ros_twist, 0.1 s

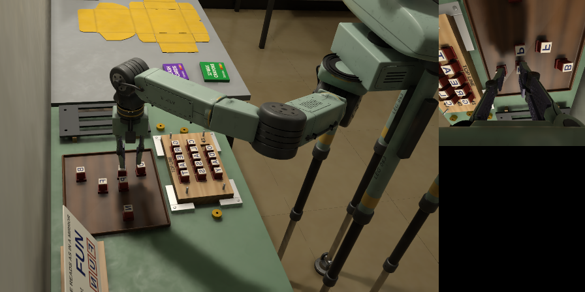R 753 -43 81, -1 0 -100, 99 -14 -1, 28. Base. Camera 881 838 879, -30 -71 -63, -95 28 14

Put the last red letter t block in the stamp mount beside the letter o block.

twist: {linear: {x: 0.051, y: -0.014, z: -0.027}, angular: {x: 0.00, y: -0.04, z: -0.04}}
gripper: {position: 0.028}
cmd_vel: {linear: {x: 0.000, y: 0.000}, angular: {z: 0.00}}
